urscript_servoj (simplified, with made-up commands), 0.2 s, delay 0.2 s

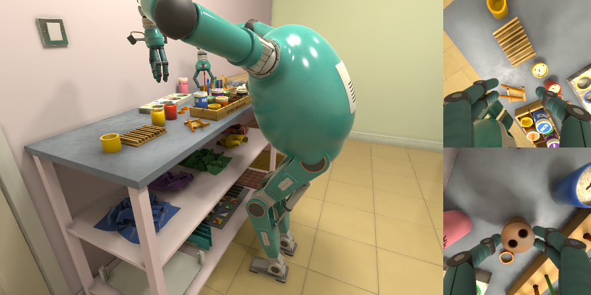R joints 125 67 -105 85 -70 75 4, 578 -260 891, 0 -1 -100, -82 -57 1, 51, tips 0 -34 146, 12 33 147, -12 34 147. L joints 144 108 -95 121 -65 102 9, 370 360 1045, 0 1 -100, 83 -56 -1, 61, tips 0 40 145, 12 -38 147, -12 -38 147. Torso joints 398. Base. Camera -236 1030 1167, 44 -80 -41, -88 -47 -3
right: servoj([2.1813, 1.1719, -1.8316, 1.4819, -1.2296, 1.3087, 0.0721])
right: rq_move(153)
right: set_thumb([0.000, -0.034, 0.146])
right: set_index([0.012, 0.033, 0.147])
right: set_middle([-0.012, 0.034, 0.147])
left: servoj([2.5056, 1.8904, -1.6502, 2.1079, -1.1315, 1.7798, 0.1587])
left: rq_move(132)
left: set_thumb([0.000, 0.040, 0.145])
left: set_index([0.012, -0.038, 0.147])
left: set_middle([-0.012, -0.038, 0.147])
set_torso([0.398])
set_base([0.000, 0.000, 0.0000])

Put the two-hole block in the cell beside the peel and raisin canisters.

right: servoj([2.2019, 1.1790, -1.8218, 1.4810, -1.2207, 1.3372, 0.0707])
right: rq_move(187)
right: set_thumb([0.000, -0.020, 0.143])
right: set_index([0.012, 0.022, 0.145])
right: set_middle([-0.012, 0.023, 0.144])
left: servoj([2.5059, 1.8915, -1.6500, 2.1086, -1.1314, 1.7802, 0.1586])
left: rq_move(130)
left: set_index([0.012, -0.039, 0.147])
left: set_middle([-0.012, -0.039, 0.147])
